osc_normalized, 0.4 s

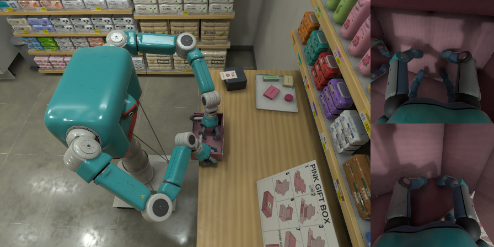R 490 -135 887, 58 0 -82, 56 -73 40, 24, tips 0 -23 123, 21 0 123, 0 15 123, -14 0 122. L 475 2 883, 1 -31 -95, -74 63 -22, 50, tips 0 32 123, 32 0 123, 0 -32 123, -32 0 123. Base. Camera 430 -581 1891, -7 54 -84, 100 6 -5

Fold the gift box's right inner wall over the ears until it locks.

[0.006, 0.004, 0.073, -0.006, -0.015, 0.001, 0.76, 0.000, 0.012, -0.001, 0.013, 0.000, 0.001, 0.000, -0.048, 0.000, 0.036, 0.000, 0.000, 0.000, 0.000, 0.000, 0.000, 0.000, 0.000, 0.17, 0.000, 0.000, 0.000, 0.000, 0.000, 0.000, 0.000, 0.000, 0.000, 0.000, 0.000, 0.000, 0.000, 0.000, 0.000]
